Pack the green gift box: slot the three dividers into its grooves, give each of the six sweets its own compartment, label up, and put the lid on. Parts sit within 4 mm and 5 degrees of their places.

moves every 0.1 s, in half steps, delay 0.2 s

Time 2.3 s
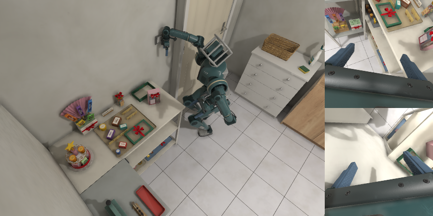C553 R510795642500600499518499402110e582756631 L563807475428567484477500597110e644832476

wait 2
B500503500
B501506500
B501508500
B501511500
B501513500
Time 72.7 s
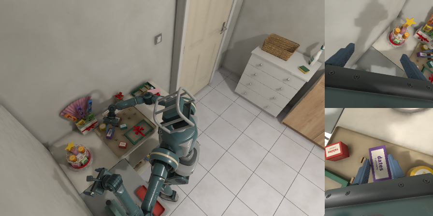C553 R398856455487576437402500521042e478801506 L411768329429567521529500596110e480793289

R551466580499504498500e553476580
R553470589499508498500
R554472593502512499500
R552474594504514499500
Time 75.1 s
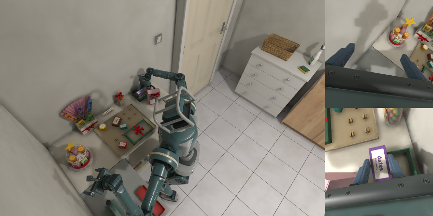C553 R454849561455577454429501571042e541792547 L411767329429567521529500596110e481793289

hold
hold
R500508497
R500518497
R502524499
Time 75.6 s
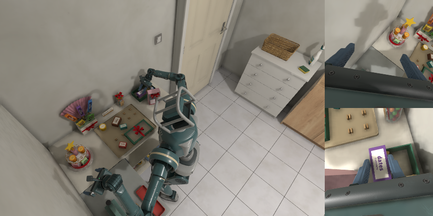C553 R454851561455577454429501571042e541792547 L411767329429567521529500596110e480793289

R500524500
R500524500499498498500
R498522501497498497500
R497520503493500495500
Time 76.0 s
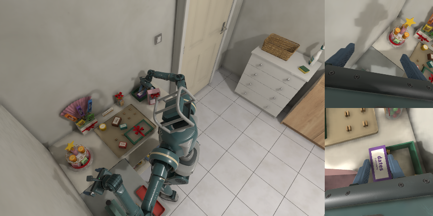C553 R455856561455577454429501571042e539794547 L411767329429567521529500596110e480793289

R498518504491500492500
R498516504490500490500
R498514504491500489500
R497514503492500491500
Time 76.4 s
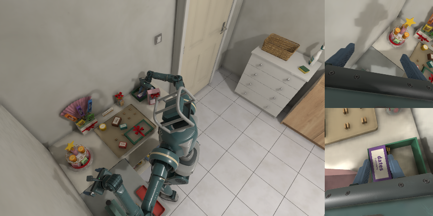C553 R454860562459576449429509570042e533797546 L411767329429567521529500596110e480793289

R497510503494500492500
hold
hold
hold
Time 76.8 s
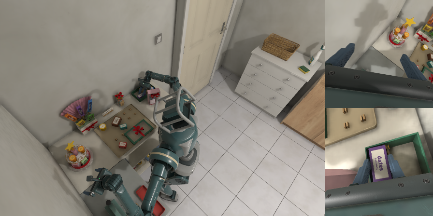C553 R454863562463575446430516570042e527799544 L411767329429567521529500596110e480793289

R500500500500500500504
hold
hold
hold
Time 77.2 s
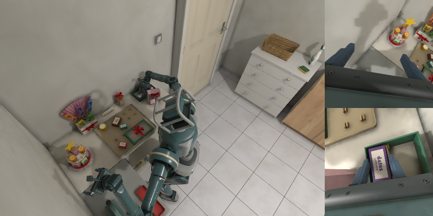C553 R454863562463576446430516570046e527799544 L411767329429567521529500596110e480793289

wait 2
R500488500
R498472501
R492454499
R476442494e495472504
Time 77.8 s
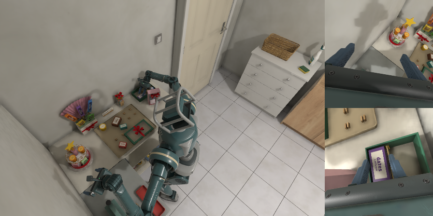C553 R454860562464576446430516569046e528798545 L411767329429567521529500596110e480793289

R458436480e483470501
R441438463
R439452442501504502500
R443468422503508500500
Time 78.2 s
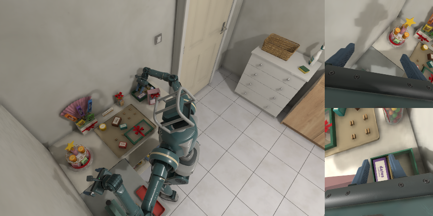C553 R444846557463576446430516570046e525792545 L411767329429567521529500596110e481792289

R456484409504514502500
R468496402504516505500
R478506399504518507500
R484512399502518506500
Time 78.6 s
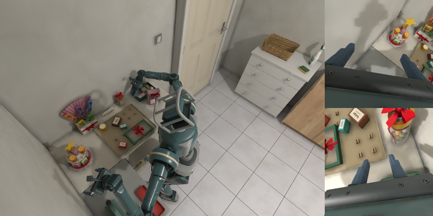C553 R435843537457577452437512577046e530790546 L411768329429567521529500596110e481793289

R487518396504518505500e513492503
R487518396506518501500e496484501
R488518398509518495500e477484498
R487520399511518491500
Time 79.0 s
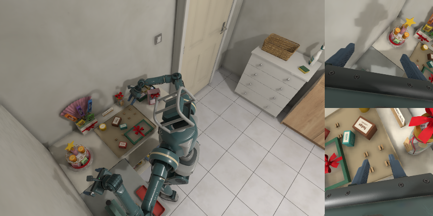C553 R432847518450577461447508584046e533788547 L411768329429567521529500596110e480793289

R484518399512518490500
R481518402513518487500
R475516404511518488500
R472514406511516491500
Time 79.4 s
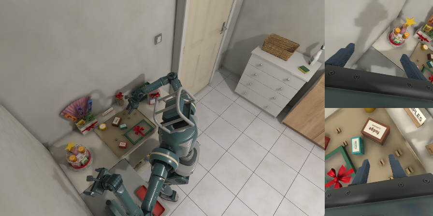C553 R429851497452584475458503591046e520786544 L411767329429567521528500596110e480793289

R470510416
R468506430502504499500
R472506450
R480506467e467498478
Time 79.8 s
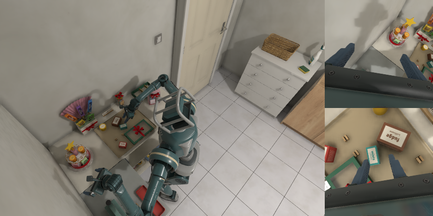C553 R422853478454587483465500594046e503787536 L411767329429567521528500596110e480793289

R490504485
hold
hold
hold
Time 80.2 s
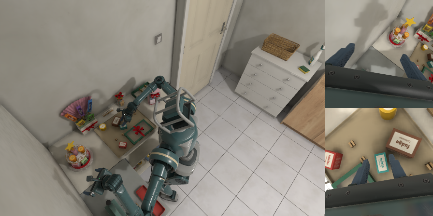C553 R420854475454587483465500594046e499787533 L411767329429567521529500596110e480793289

hold
R500514500
R498528501
R498536501
R498536501
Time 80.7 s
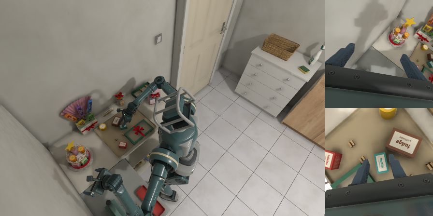C553 R420857475454587482465500594046e499788533 L411767329429567521529500596110e480793289

R500534500
R500528500
hold
R500504500
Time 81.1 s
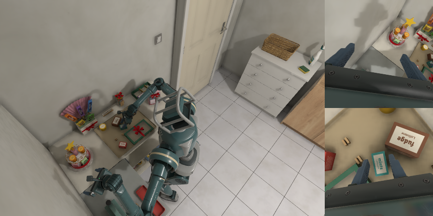C553 R420864475454587483465500594046e498792532 L411767329429567521529500596110e480793289

hold
R500500500500500500485
hold
hold
hold
